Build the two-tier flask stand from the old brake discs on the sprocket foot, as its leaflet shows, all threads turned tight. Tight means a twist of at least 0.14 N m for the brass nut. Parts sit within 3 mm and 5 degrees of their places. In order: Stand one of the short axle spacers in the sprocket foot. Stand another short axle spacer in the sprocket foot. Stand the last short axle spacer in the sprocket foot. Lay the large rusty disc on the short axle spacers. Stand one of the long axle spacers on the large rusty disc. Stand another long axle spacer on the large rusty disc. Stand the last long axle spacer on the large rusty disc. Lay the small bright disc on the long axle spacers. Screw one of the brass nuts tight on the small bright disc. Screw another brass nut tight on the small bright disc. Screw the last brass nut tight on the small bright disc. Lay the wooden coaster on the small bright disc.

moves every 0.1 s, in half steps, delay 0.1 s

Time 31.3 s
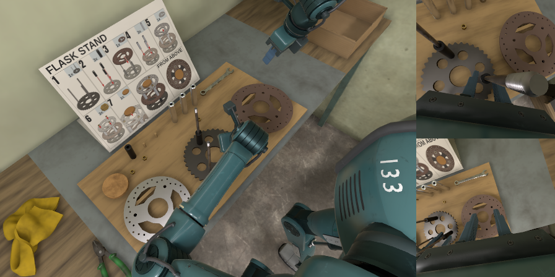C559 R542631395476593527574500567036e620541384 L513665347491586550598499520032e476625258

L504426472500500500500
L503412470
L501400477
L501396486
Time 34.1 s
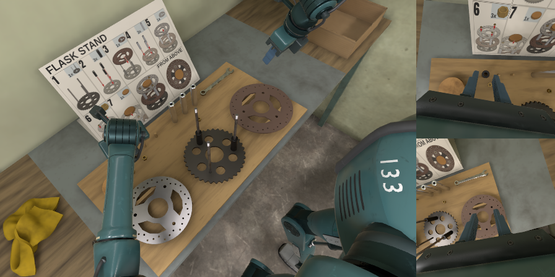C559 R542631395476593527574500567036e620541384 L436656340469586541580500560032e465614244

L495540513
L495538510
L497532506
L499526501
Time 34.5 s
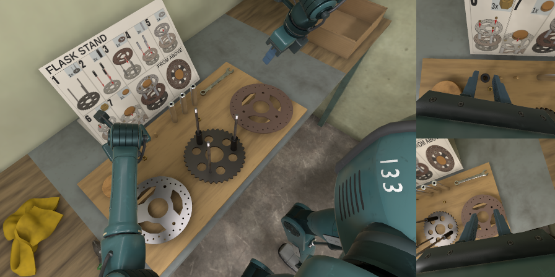C559 R542631395476593527574500567036e620541384 L435664342469586541580500560032e467617247

L499514501
L500506500
hold
hold
L500500500500500500468
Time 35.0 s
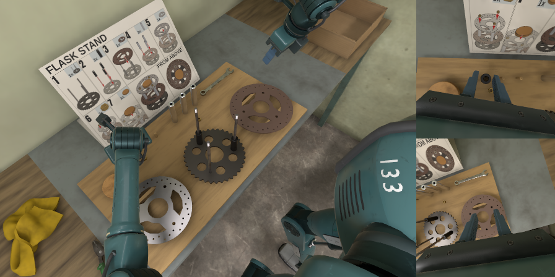C559 R542631395476593527574500567036e620541384 L435666342469586541580500560032e468618247

hold
hold
hold
hold
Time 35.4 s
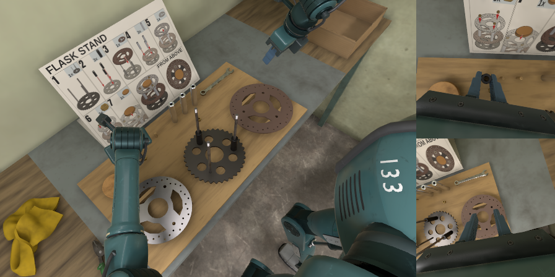C559 R542631395476593527574500567036e620541384 L435666342469586541580500560019e468618247

hold
L500484500
L500458500
L516436497500502500500
L547428490500506500500
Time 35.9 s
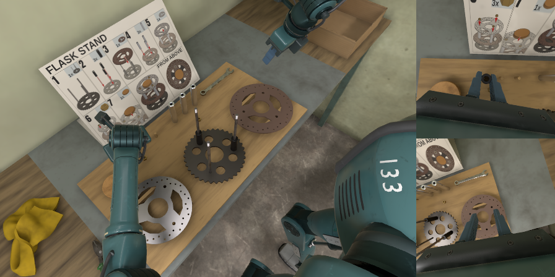C559 R542631395476593527574500567036e620541384 L435660342469586541580501560019e466615246

L573428482500508500500
L586434479500510500500
L589438479500510497500
L589438479500510497500
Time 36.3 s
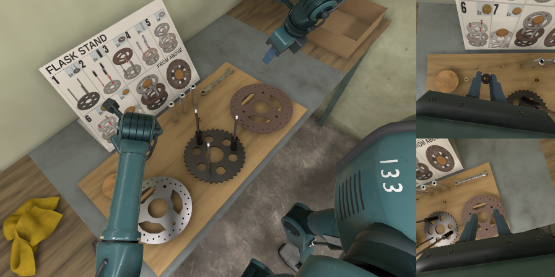C559 R542631395476593527574500567036e620541384 L451646338471586543584501555019e464613241

L590436477500510500500
L590436477500512500500
L592436479500512500500
L592436479499510499500
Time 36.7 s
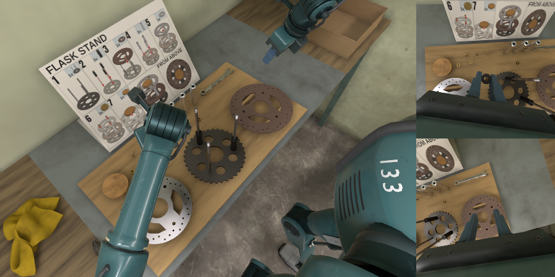C559 R542631395476593527574500567036e620541384 L470633334475586545588500548019e463610241

L592438479500510500500
L589442479501510499500
L580458481500510497500
L563478486
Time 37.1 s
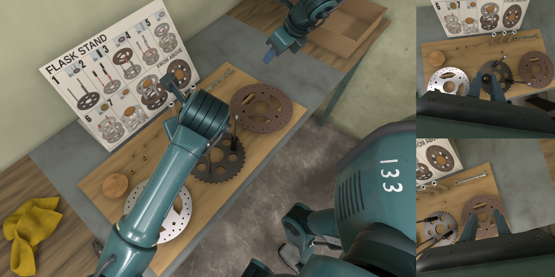C559 R542631395476593527574500567036e620541384 L488621329478585547591500542019e463607248

L540494491500504500500
L519500497500502500500
L504500499
hold
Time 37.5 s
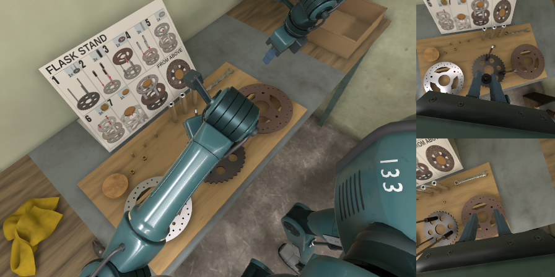C559 R542631395476593527574500567036e620541384 L495620327480586547592500540019e464607250

hold
L500502500
L500506500497500500500
L500510500
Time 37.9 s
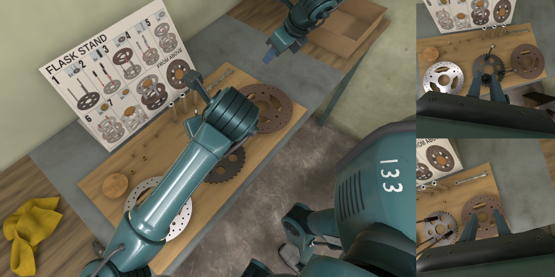C559 R542631395476593527574500567036e620541384 L495621327480586547592500540019e464607250

L500510500
L500510500
L501510499
L501508499
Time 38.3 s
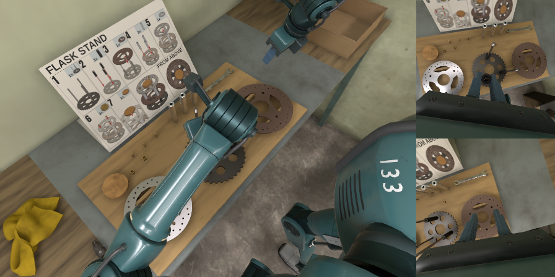C559 R542631395476593527574500567036e620541384 L495623327480587546592500540019e464608250

hold
hold
hold
L500524500
L500550500
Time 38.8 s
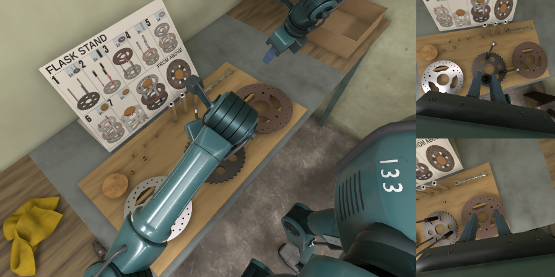C559 R542631395476593527574500567036e620541384 L495624327480586546592500540019e464609249

L500570500
L500576500
L501584499
L501584499e511530471
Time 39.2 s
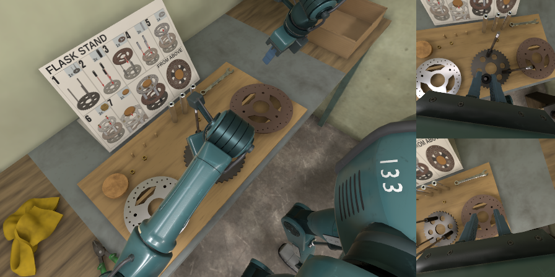C559 R542631395476593527574500567036e620541384 L495639327480587546592500540019e466616243

L501584499e511526474
L501582499
L501574499
L501564499
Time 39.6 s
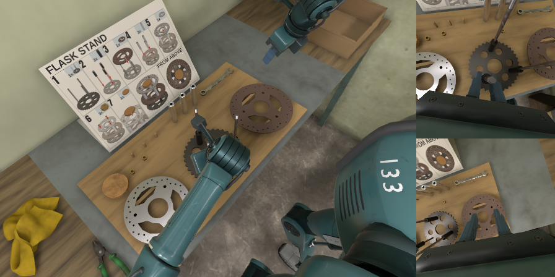C559 R542631395476593527574500567036e620541384 L495656327480587546592500540019e469622238

L501546499
L501528499
L501512499
hold
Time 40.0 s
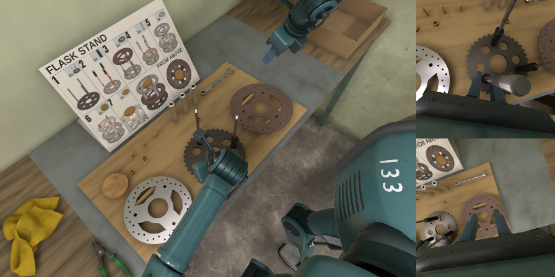C559 R542631395476593527574500567036e620541384 L495665327480586546592500540019e471625237

hold
hold
R509516498493504495540 L501500499500500500513
R519534497486508491540 L503496497
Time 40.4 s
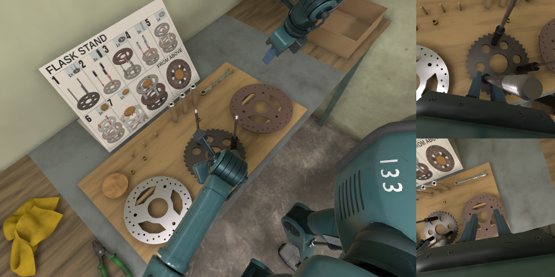C559 R542632394477594526575500566042e619541384 L495665327480586546592500540019e471625237

R527552497482512486540 L505476490
R531562496477514483540 L506450483
R533568495474514480500 L508424476
R531568493475514482500 L508406474
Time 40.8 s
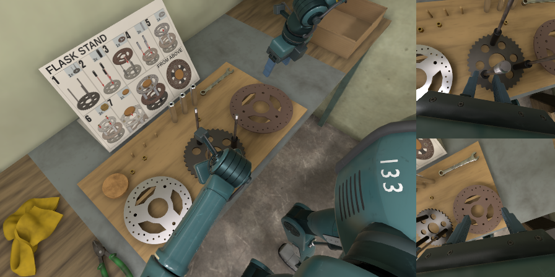C559 R549644394490599512581501559078e615546387 L497656324480586546592500540032e469622236

R527570494478512485500 L507398478
R522572494482512486500 L502396485499498499500
R514564498489506491500 L488404484497492497500e479452524
R507548499 L469418477494484497500
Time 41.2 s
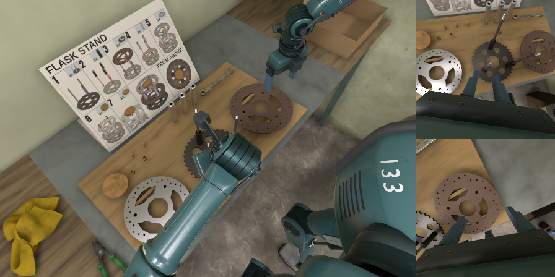C559 R553659392500600500585500552091e610554391 L497635320480587546591500542032e465614240

R504524499500500500500 L439448463493474495500
R503508500 L417476454492468494500
R500500500 L402494449492466494500
L401498447492466494500
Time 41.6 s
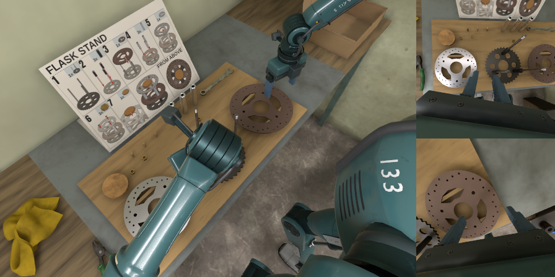C559 R554662392500600500585500552091e609556391 L482628311474590536580499560032e462608231

L401500447492466494500
L403500447493468495500
L408508449493470495500
L414514453493476495500
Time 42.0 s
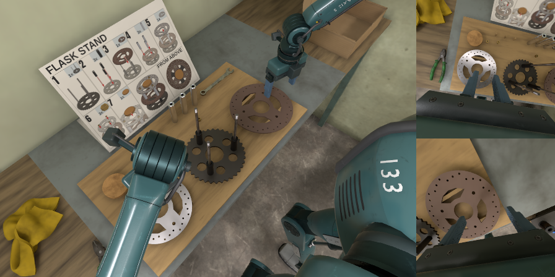C559 R554662392500600500585500552091e609556391 L462628300471592525564499577032e462604218

L432518464496486498500
L453516475
L475508487
hold
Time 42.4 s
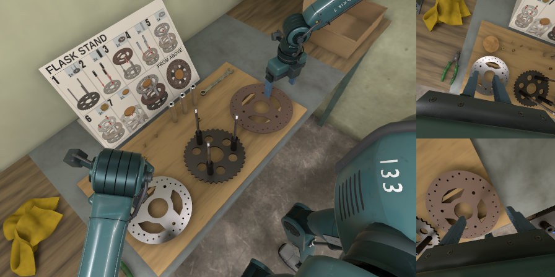C559 R554662392500600500585500552091e609556391 L451631294471593522559500580032e463602211

L500500500
hold
R500504500
R500524500
R500546503
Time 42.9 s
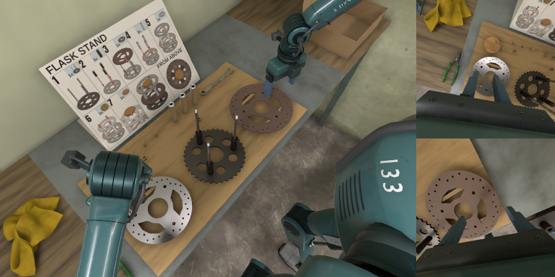C559 R554663392500600500585500552091e608556391 L451631294471593522559500580032e463602211

R500554503
R500548500e473520503
R500538497e462504497
R499528499e458492492
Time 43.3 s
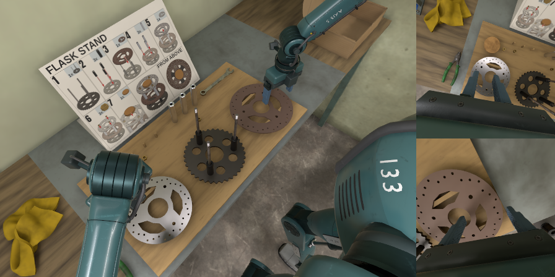C559 R554673393501600500585500552091e601560392 L451631294471593522559500580032e463602211

R499514501e469490493
R501506501
hold
hold
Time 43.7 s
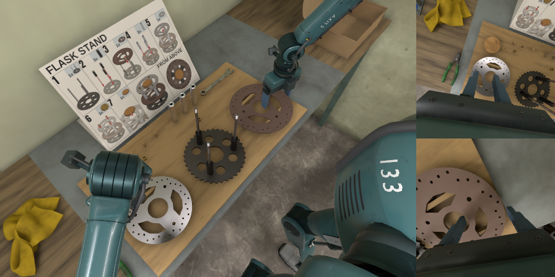C559 R554676393500600500585500552091e597559391 L451631294471593522559500580032e463602211

R500476500e523492501
R501448499e544482501
R510424499e558464496
R520414501e564458490
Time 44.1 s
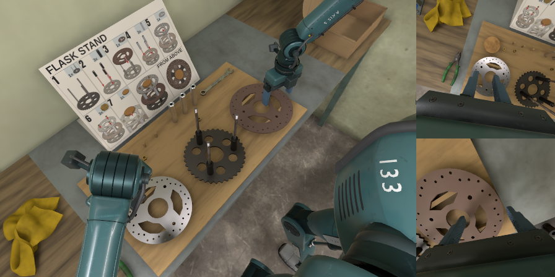C559 R554669393500600500585500552091e605555391 L451631294471593522559500580032e463602211

R538412503
R552418504500500500500
R559424503
R558434501
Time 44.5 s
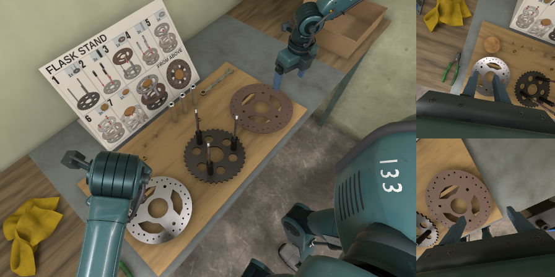C559 R562651393499600500585500552091e623548387 L451631294471593522559500580032e463602211

R547448501
R534464502
R518482502
hold
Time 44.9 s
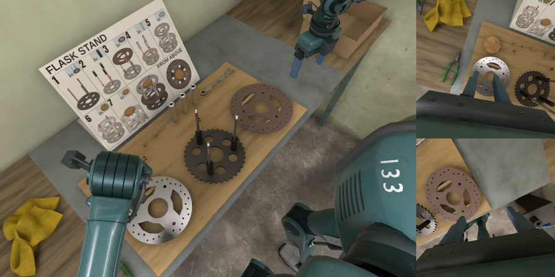C559 R571641393499600500585501552091e635546383 L451631294471593522559500580032e463602211

hold
R500500500
hold
R501498501
R507498507500502500500
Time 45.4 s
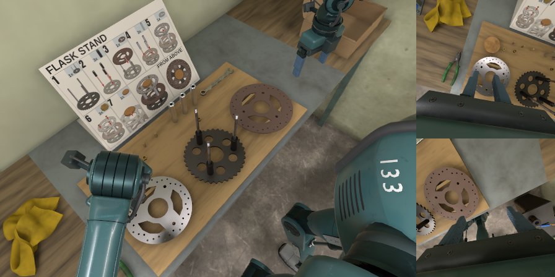C559 R571641393500600500585500552091e635546383 L451631294471593522559500580032e463602211

R514498512503506500500
R520496517503510500500
R526496522503512500500
R533496527503512503500
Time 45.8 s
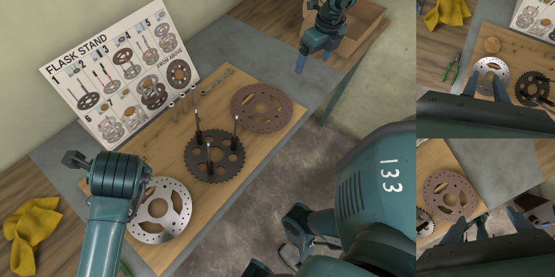C559 R575640396500600501588500548091e639547382 L451631294471593522559500580032e463602211

R537498529503514503500
R541500527501516501500 L500500500
R541504525501518501500e546530488
R541510522500518503500e549542488
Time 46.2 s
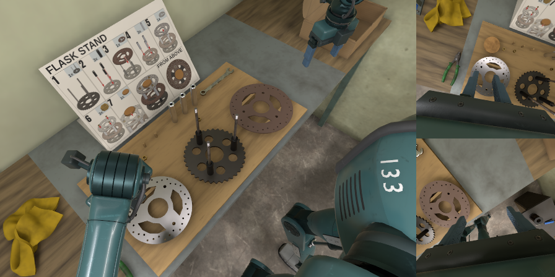C559 R583640402498600503592501538091e649552379 L451631294471593522559500580032e463602211

R539516516498518504500e547546487
R535522512496518504500e543550488
R524528505494516505500e536558492
R516534499493512504500e529566496
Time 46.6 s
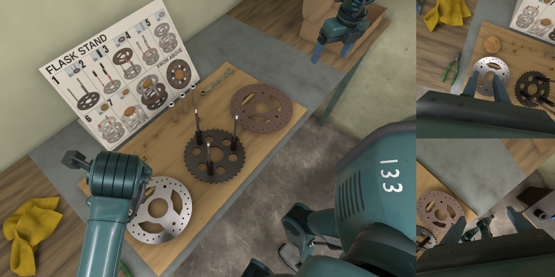C559 R590643405495600501597505526091e658563377 L451631294471593522559500580032e463602211

R503538492493508504500e517570501
R491540487491504505500e507572505
R478540485490502504500e499574511
R467538481491498502500e489574515
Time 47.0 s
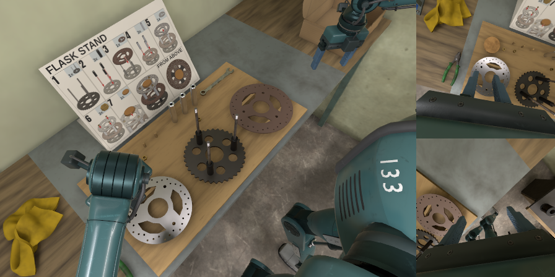C559 R590652403491599495597510520091e660578378 L451631294471593522559500580032e463602211

R456534478493494501500e478568517
R449530476496490501500e471558518
R443524479497486500500e461550522
R440520479499486499500e456542523
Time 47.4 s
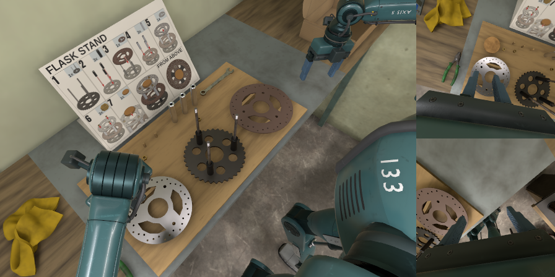C559 R580658399491599490596512525091e654591382 L451631294470593522559500580032e463602211

R437512481501484499500e449534524
R440506482503484497500e446526524
R446502485504482496500e445520523
R448498488507484496500e447510521
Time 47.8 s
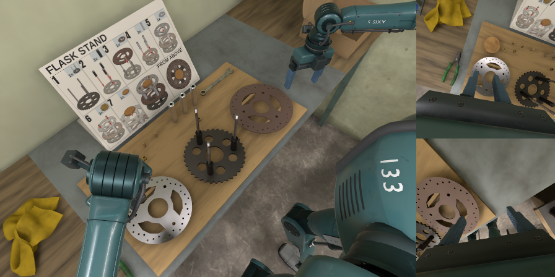C559 R568661395494599490593510536091e643597387 L451631294470593522559500580032e463602211

R452494492507484496500e451502520
R459492494510486496500e454496518
R466492496510488496500e461496514
R472492499507490496500e467496511
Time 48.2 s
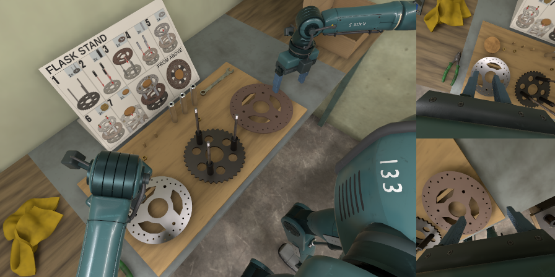C559 R558660393498600496588504547091e633596390 L451631294471593522559500580032e463602211

R479494500506492497500e473496509
R483494499504494499500e481494506
R490496498504496499500
hold
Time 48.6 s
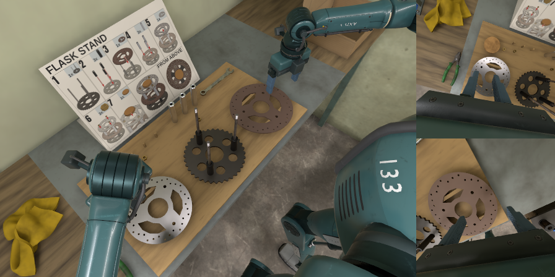C559 R554658393500600500586500552091e629596392 L451631294471593522559500580032e463602211

hold
hold
R499520501
R497542500
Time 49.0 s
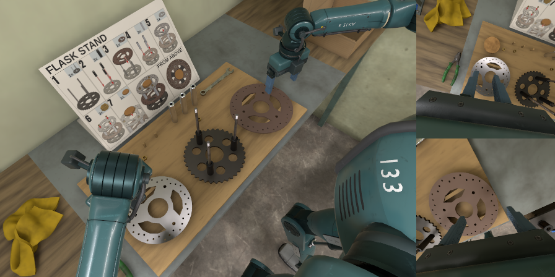C559 R554659393500600500585500552091e628596392 L451631294471593522559500580032e463602211

R497556497
R499556499499498501500
R499548499
R500536500
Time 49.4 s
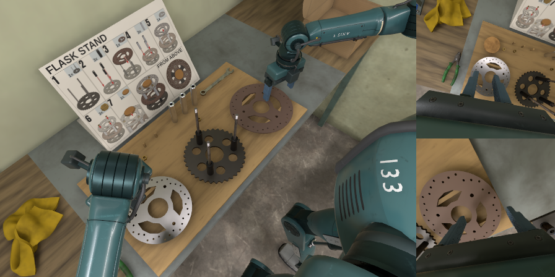C559 R553670392500600499585500553091e627600391 L451631294471593522559500580032e463602211

R500528500
R500524500
R500516500
hold
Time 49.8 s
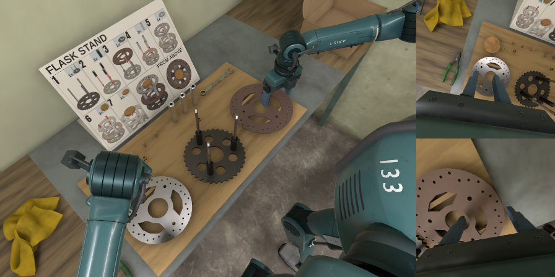C559 R553676392500600499585501553091e626602391 L451631294471593522559500580032e463602211

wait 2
R500498500500500500460
R500498500500500500460
R500500500500500500460
hold
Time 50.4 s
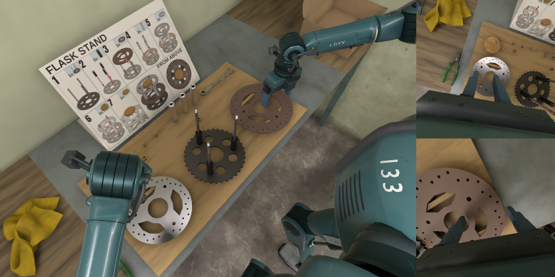C559 R553676392500600500585501553091e626602391 L451631294471593522559500580032e463602211

hold
R500500500500500500460
R500500500500500500460
R499500499500500500490
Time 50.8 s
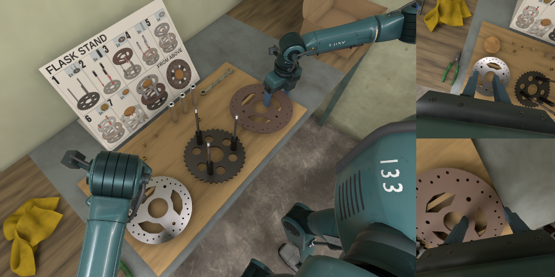C559 R553676392500600500585501553078e626602391 L451631294471593522559500580032e463602211

R499490499500500500490
R500472500500500500490
R499448501500498500500
R494430500498492504500
R494414497497484506500
